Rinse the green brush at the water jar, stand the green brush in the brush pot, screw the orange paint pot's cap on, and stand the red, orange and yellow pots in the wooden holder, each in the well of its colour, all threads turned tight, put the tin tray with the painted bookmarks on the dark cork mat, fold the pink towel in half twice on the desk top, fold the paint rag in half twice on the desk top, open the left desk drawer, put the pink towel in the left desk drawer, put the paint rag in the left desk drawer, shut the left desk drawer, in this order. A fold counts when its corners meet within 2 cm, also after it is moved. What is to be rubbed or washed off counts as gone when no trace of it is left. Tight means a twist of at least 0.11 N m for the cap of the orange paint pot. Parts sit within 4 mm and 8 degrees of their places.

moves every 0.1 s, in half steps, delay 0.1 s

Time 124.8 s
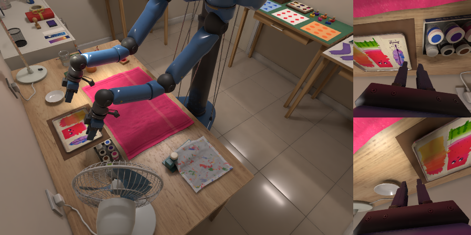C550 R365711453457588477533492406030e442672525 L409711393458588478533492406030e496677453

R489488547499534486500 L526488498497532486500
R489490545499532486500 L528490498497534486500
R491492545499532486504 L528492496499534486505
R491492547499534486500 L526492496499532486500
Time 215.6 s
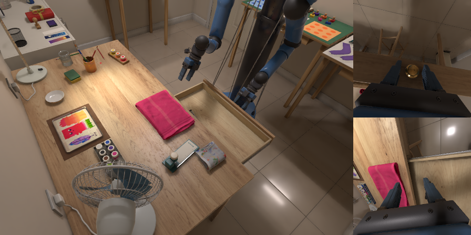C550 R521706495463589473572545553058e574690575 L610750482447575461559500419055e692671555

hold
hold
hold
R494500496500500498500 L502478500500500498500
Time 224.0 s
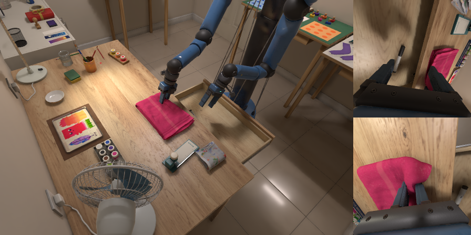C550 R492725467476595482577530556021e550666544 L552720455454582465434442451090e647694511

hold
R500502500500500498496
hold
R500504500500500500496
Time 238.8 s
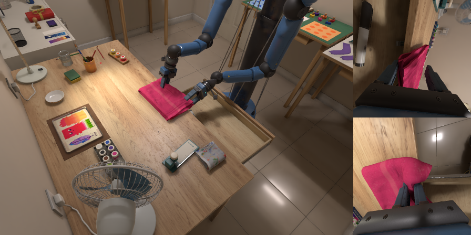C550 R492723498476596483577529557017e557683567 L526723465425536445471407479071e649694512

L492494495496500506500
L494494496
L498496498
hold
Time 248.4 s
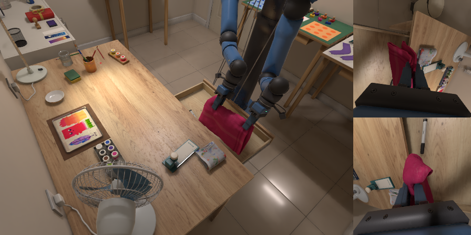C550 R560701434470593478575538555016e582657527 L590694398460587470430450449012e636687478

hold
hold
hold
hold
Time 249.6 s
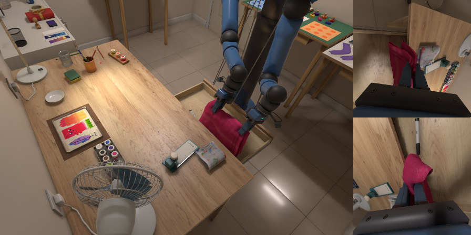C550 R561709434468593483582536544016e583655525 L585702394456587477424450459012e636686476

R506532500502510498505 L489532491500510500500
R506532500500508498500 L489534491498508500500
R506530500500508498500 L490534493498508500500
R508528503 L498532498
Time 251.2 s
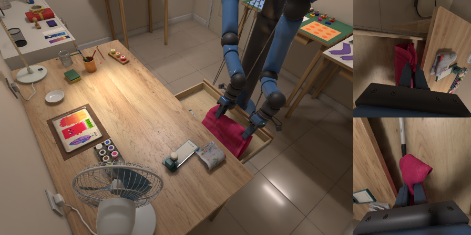C550 R570723440474595483580531552016e585661529 L597717401458587473427450453012e642691490

R500502500
R500500500
hold
hold
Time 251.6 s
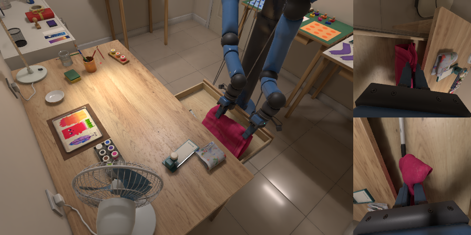C550 R570724440474595483579531552016e585661529 L597717401458587473427450453012e643691490

hold
L500500500
hold
R498500502 L498500502 B500501500
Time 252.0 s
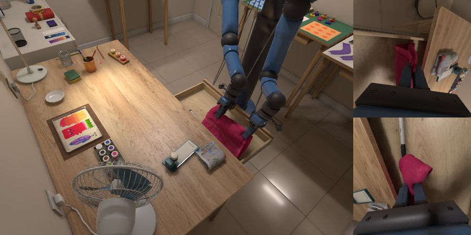C550 R570724440474595483579531552016e585661529 L597717401458587473427450453012e643691490

R494500506 L494498506 B499504500
R489498507 L489498507 B498506500
R487498509 L487500509 B497508500
R483498511 L485500511 B496510500
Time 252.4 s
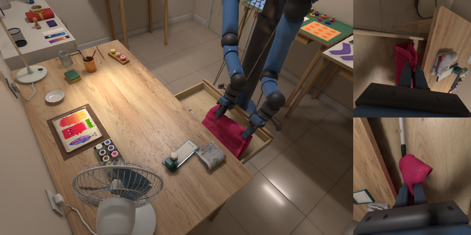C550 R569724440474595483579531552016e586663529 L597718401458587473427450453012e644692490

R479500515 L481498515 B496512500
R477500514 L479498517 B495513500
R477500516 L477500516 B495513500
R477500516 L475500516 B495514500
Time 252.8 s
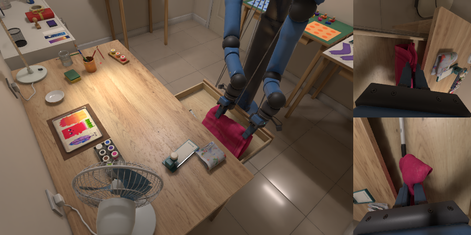C550 R569724440474595483579531552016e588665529 L597717401458587473427450453012e647692489

R477498516 L477500516 B495514500
R477500516 L477500516 B495513500
R479500515 L479498515 B495512500
R481498513 L481498515 B496511500
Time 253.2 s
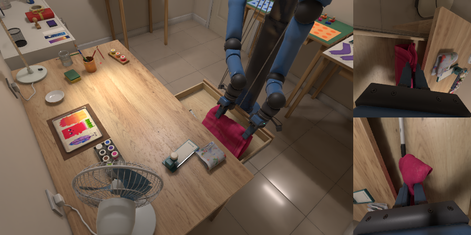C550 R570724440474595483579531552016e592669529 L597718401458587473427450453012e652692487

R483498513 L483498513 B497510500
R485500509 L487498509 B498508500
R490500505 L492500505 B498506500
R496500504 L494500504
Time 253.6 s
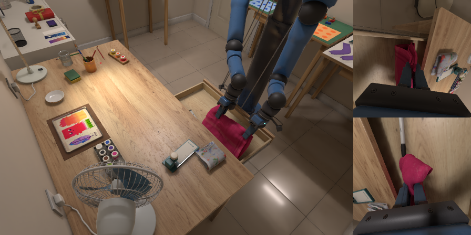C550 R570724439474595483579531552016e594671528 L597717401458587473427450453012e656692485

R498498504
hold
hold
hold
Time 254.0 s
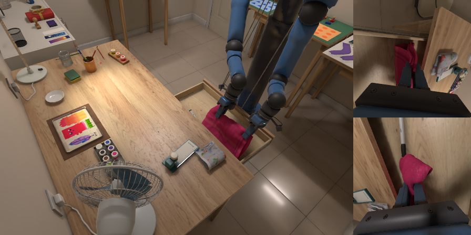C550 R570724440474595483579531552016e594671529 L597717401458587473427450453012e656692485

hold
R504504502 L506504502500498500500
R508510505500498500500 L512510507500496500500
R510518507500496500500 L515518511500496498500
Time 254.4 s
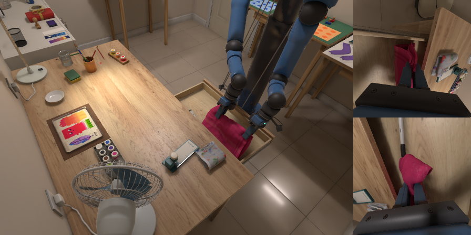C550 R570724440474595483579531552016e594671529 L598718401458587473428450452012e656692485

R512522507500496500500 L517522513502496498500
R513524509498496500500 L519524513502496498500
R513524509498496500500 L521524514
R515524509500496500500 L519524513500498498500
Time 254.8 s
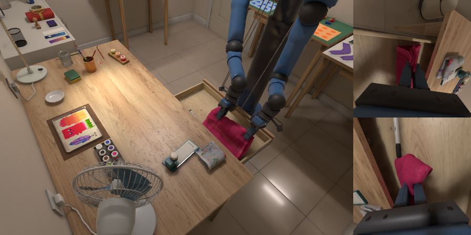C550 R573730442475595482578531554016e595673531 L601723404460587472429452450012e658693489

R515522509 L519524513
R515522511 L519524513502498498500
R515524511500498500500 L519522513
R515524511 L519522513500498498500
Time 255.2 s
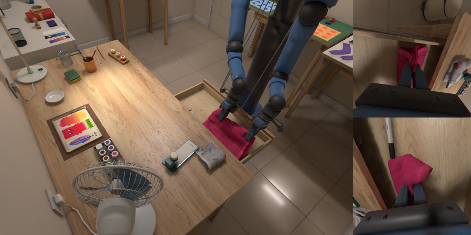C550 R576735444475595482577531556016e597675534 L606729407461588472429452448012e661694494

R515522513 L521524516
R517522513 L521524516
R517522511 L519524513
R515522509 L517524513
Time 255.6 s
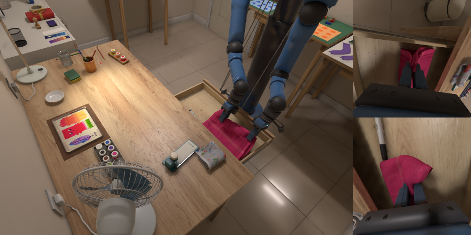C550 R580741447475595482577531556016e599678537 L611735411462588472429453448012e664694500

R513522511502500498500 L517524513
R513520511 L517524513502498500500
R515520511500498498500 L517524513
R515520511 L519524513
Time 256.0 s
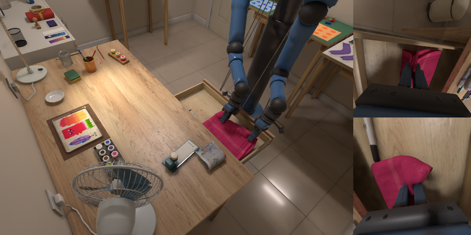C550 R583745448476595483577530557016e599678538 L614740413462588472429453447012e665694503

R513516511 L519522513
R511512509 L517520513
R509508509 L515516513
R510504507 L513508509
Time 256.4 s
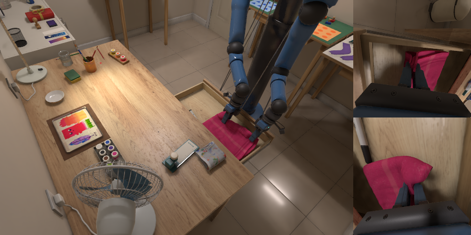C550 R586748451476596482577529557016e601680540 L618745416462588472429453447011e666694507

R508502505 L510504507
R506500502 L506502504
hold
hold
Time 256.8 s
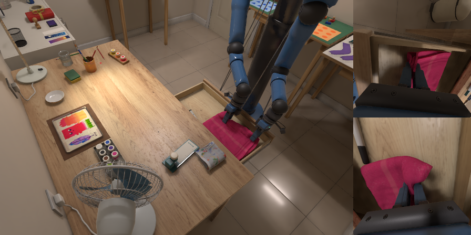C550 R587749452476596482577529557016e601680541 L620745417462588472429453447011e667694509

hold
L502498502
R502498502 L504494504
L504492504
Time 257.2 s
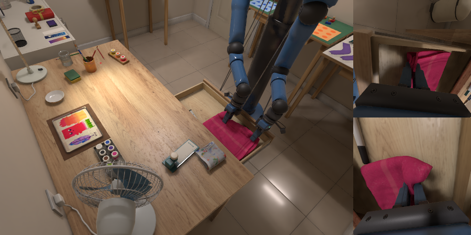C550 R587749452476596482577529557016e601680541 L620745417462588472429453447011e667694510

R502500502 L504490504
R502500502 L506492504
L506492504
R502498502 L504494504
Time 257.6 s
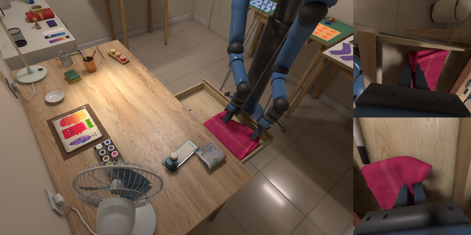C550 R588749452476596482577529557016e601681541 L621743418462588472429453447012e667694511

L502496502
hold
R500500500
hold
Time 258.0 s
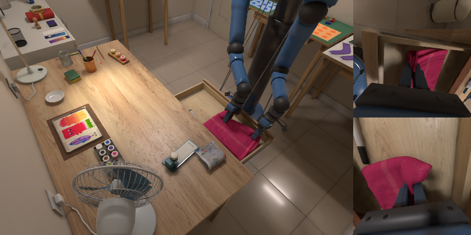C550 R588749452476596482577529557016e601681542 L621743419462588472429453447012e667694511

hold
R494494496 L492492495
R487486491 L483486489
R481480487 L473478482498500502500
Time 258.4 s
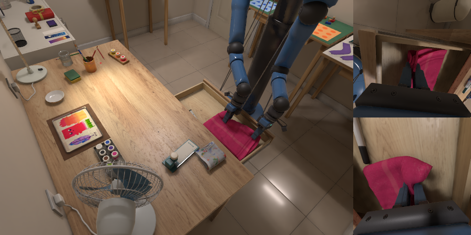C550 R587748452476596482577529557016e601681541 L620742418462588472429453447012e667694511

R475474482 L468472476
R473470480500502500500 L466468473498502502500
R473468480 L466466473
R473468482500502502500 L466466475500502502500
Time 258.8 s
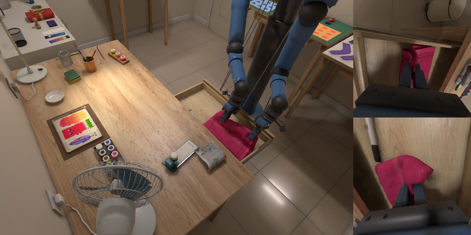C550 R582742448477596483577529556016e599678538 L613736413461587471429451449012e665694504

R473468482498502504500 L466464475500502502500
R475466480498504504500 L468464478500502502500
R477466482 L468464478500504502500
R477466482498504502500 L468464476500504500500
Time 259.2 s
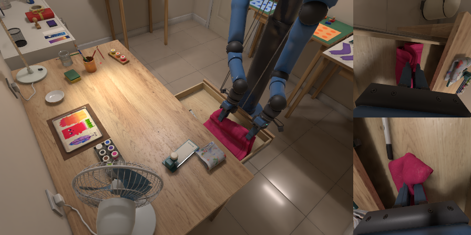C550 R575734443474595483578531554016e597675533 L604727407459587472429450451012e661694494

R477464482498506502500 L468464476500506500500
R477466482500506502500 L468466476500506500500
R479466484500506502500 L468468476500506500500
R481468485498508502500 L466468475500508500500
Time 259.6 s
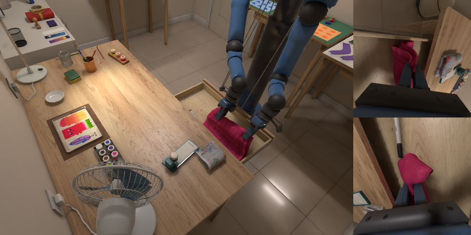C550 R571727440473595483580532551016e595672530 L598720402458587473427450453012e657693487

R483468485498510502500 L464468475500510500500
R483470487500510502500 L464470475500510500500
R481474487500510502500 L464472475500510500500
R483478487498510502500 L466478477500510500500
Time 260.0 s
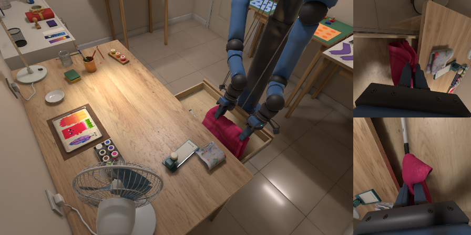C550 R566720436470594485583534544016e593667524 L589713396456587477423450459012e650689475

R487484491498510502500 L469482480500510500500
R492488493500508500500 L477488484498508502500
R496494496500504500500 L485492491498506502500
R498496498500502500500 L492496495
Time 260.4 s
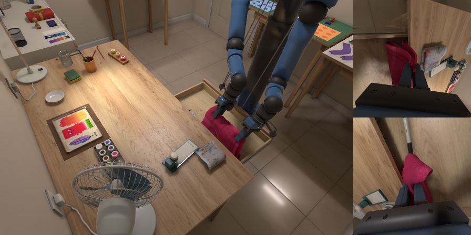C550 R564718434469594486585534539016e593664522 L584711392454587479421450464012e647687471

L498496498
L500498500
hold
hold
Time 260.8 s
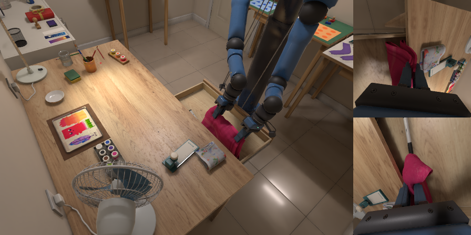C550 R564718434469594486586534539015e592664522 L583710392454586479421450464012e647687470

hold
hold
hold
R500500500500504502500 L496504498500502498500
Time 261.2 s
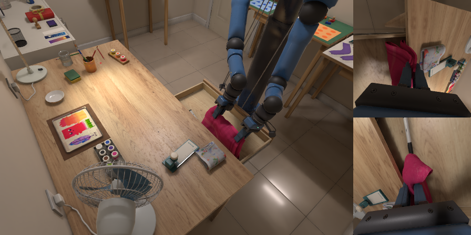C550 R564718434469594486586534539015e592664522 L583710392454586479421450464012e647687470

R500504500 L494510496502504496500
R502506500500500500500 L504514502502502496500
R506508504500496500500 L515514511500496498500
R509508509500492500500 L525510518498492500500
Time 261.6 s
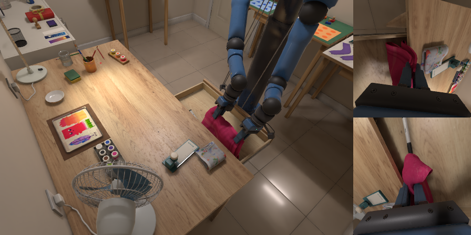C550 R564719434469594487586534539015e593664522 L584713392456588480420452464012e647687470

R511504511500490498500 L528504522500492500500
R511502513500490498500 L530500522500490500500
R511502511500490498500 L529502520500490500500
R511504511500490498500 L529504520500490500500
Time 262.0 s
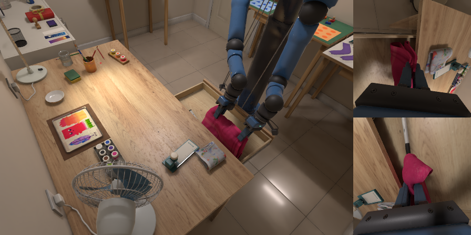C550 R567720436471594484583533545016e593667524 L590714396457587477423451459012e650689475

R511506513502490498500 L529504520500490500500
R511506513502492498500 L529504520500492500500
R511508511500492498500 L529504520500492498500
R513510511500492498500 L528508522500492498500
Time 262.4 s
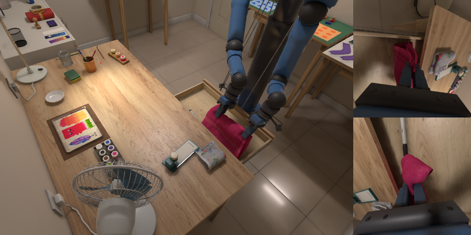C550 R569721439473595484580531551016e594670528 L596715401459587474426451454012e654691482

R515510511500492500500 L527512522500494500500
R515514511 L525514520500494500500
R515516511500496500500 L525516518
R517518513500496500500 L525518518502496500500
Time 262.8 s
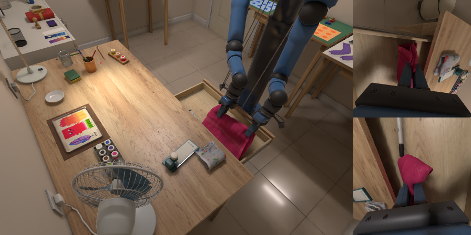C550 R572724441475595482578531554016e595673531 L602718405461587472428452450012e658693488

R519520513500496500500 L523520516
R517518513 L519520515500498500500
R513516511 L517518513
R509512509 L511512509
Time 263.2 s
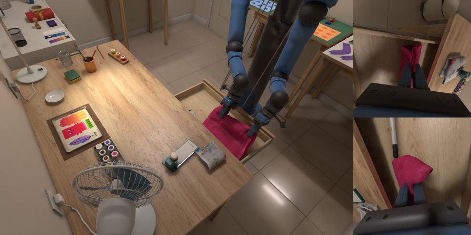C550 R576729444475595482577531556016e597676534 L606722409461588472429452449012e661694494

R508510507 L508508505
L504506502
R502502500
hold
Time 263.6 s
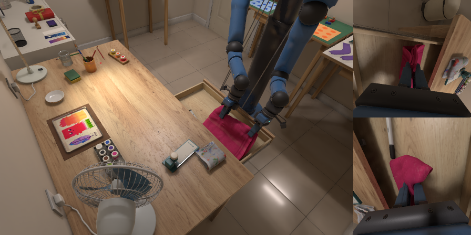C550 R577730445475595482577531556016e598677536 L608724409461588472429452449012e662694496

hold
L500498500500498500500
hold
hold
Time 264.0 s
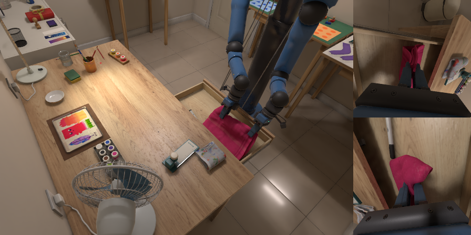C550 R578731445475595482577531556016e598677536 L608724409461588471429452448012e662694497

R504502502 L506504504
R508506507 L510506507502500498500
R511510509 L513510509
R513512511502500498500 L517514513502500498500
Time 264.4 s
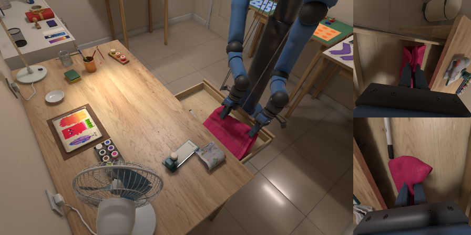C550 R579732446475595482577531556016e598678537 L610726411462588472429453448012e663694498

R515512511 L519516515502500496500
R515514511 L517514513
R515516511 L517514513502500498500
R515514513 L519516513502500496500
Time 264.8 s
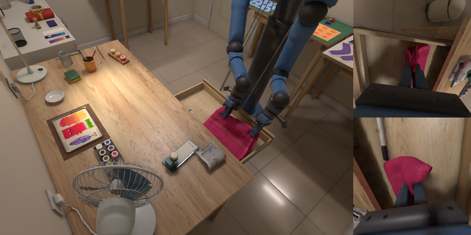C550 R582735448476596483577530556015e599679538 L613729413463589473428454448012e664694501

R515514511 L517516513502500496500
R515514511 L517516513
R513514511 L515516511502500498500
R509510509 L513512509502500496500
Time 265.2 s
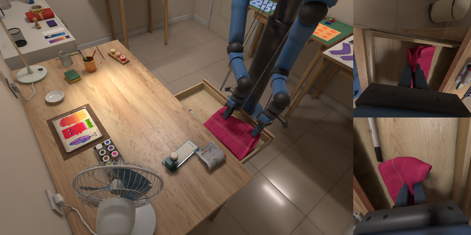C550 R585738451476596483577530556015e600680541 L617732416465590474427456447011e665694504

R508508505 L510508507
R506506502 L508506505
R504502502
R502500502 L502500502
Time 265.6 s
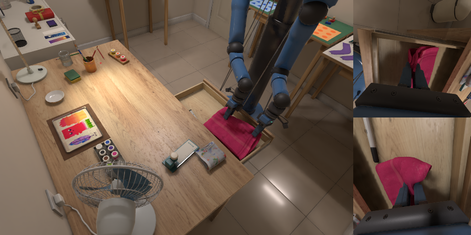C550 R587740452476596483577530556015e601681542 L619734417466591475427458447011e666694506

L500500502
hold
hold
R502504502 L504504502502498498500
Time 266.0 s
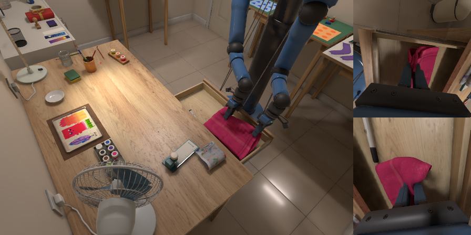C550 R587740452476596483577530556015e601681542 L619734417466591475427458447011e666694506

R506510506500498498500 L508512507
R509516509 L511518511502500496500
R511520511502500498500 L513522511504500496500
R511522511502500498500 L511526511504500496500
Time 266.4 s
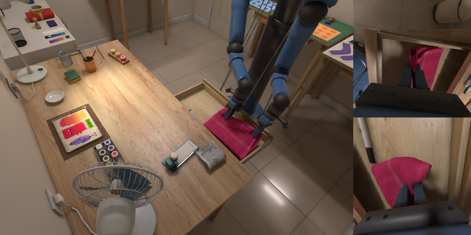C550 R588743453477596483577529557015e601682543 L621738419468592476426460446011e666694507

R510522507502500496500 L511526511502500496500
R506520506 L509524509
R504516504 L508522507502500498500
R504512504 L506516506
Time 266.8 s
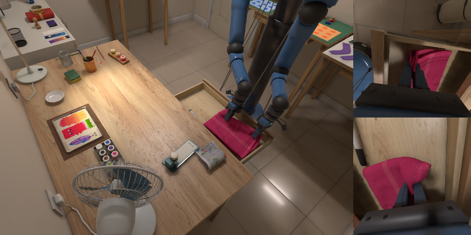C550 R590748455479596485578526557015e602682544 L623743421469593478425462445011e667694509

R504508502 L504510504
hold
L502502500
hold
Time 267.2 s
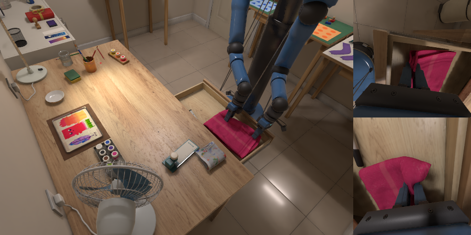C550 R591749455479596484578526557015e602682544 L623745422470593478425463445011e667694510

hold
L500498500
hold
hold
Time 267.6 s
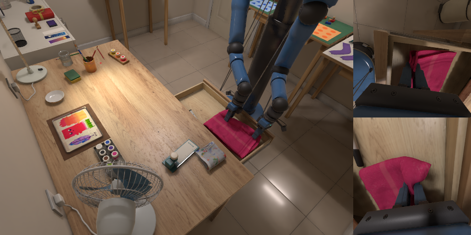C550 R591749455479596484578526557015e602682544 L624745422470593478425463445011e667694510

hold
hold
hold
hold
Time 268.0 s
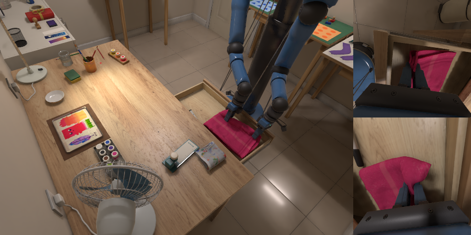C550 R591749455479596484578526557015e602682544 L624745422470593478425463445011e667694510

hold
hold
hold
hold
